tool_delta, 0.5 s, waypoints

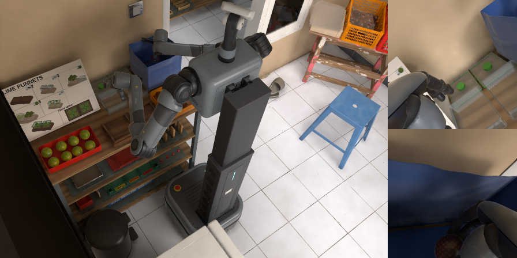R -109 1619 1623, -14 96 -23, 7 24 97, 39, tips 16 19 123, 26 73 124, 6 75 124, -14 42 56. L -285 1537 1285, 1 100 1, 59 0 -81, 96, tips 17 13 122, 29 -106 123, 6 -107 125, -18 -107 121. Base. Camera 1726, 6 82 57, 100 -7 0

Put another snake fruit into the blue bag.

R492519568499503511485t501506499i500498500m500496500r500500501 L500500500t500500500i500500500m500500500r500500500 B500500500
